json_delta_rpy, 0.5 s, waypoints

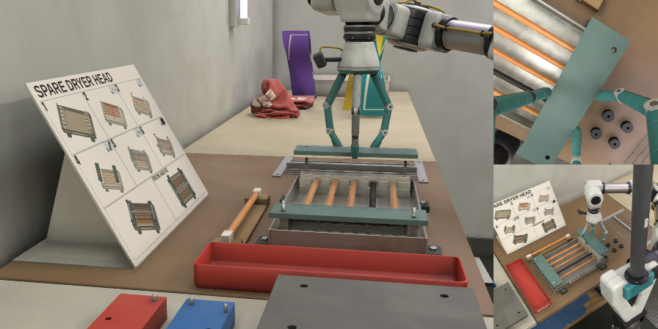R 450 -116 87, 0 0 -100, 4 -100 0, 68, tips 0 -46 199, 32 20 199, -32 20 199. Camera 368 1149 325, 22 -95 -21, -97 -23 0

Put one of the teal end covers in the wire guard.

{"arm": {"position": {"x": 10.5, "y": -123.1, "z": 2.3}, "rotation": {"roll": -0.3, "pitch": 0.0, "yaw": 0.0}, "grip": 0.30, "thumb": {"thumb_x": 0.0, "thumb_y": 15.1, "thumb_z": -1.9}, "index": {"index_x": -2.5, "index_y": -10.5, "index_z": -1.2}, "middle": {"middle_x": 3.3, "middle_y": -10.3, "middle_z": -1.3}}}
